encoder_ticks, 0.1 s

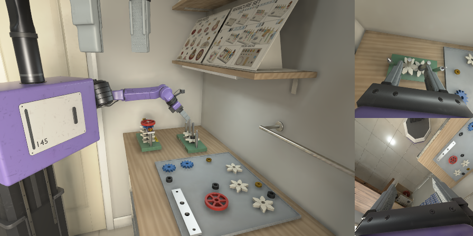R joints 157 -1 16 49 48 -140 67, 508 -166 581, 0 0 -100, 0 100 0, 94. L joints 108 137 77 105 55 62 -8, 266 747 186, 51 40 -76, 62 -79 0, 56. Torso joints 833. Base. Camera 702 -416 572, -37 88 -30, 92 39 1
3837,2036,2226,2606,2596,461,2807,94,3278,3608,2927,3238,2675,2751,1952,56,833,0,0,2048

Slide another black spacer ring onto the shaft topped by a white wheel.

3835,2036,2226,2604,2597,460,2808,94,3274,3589,2897,3342,2550,2779,2130,56,833,0,0,2048
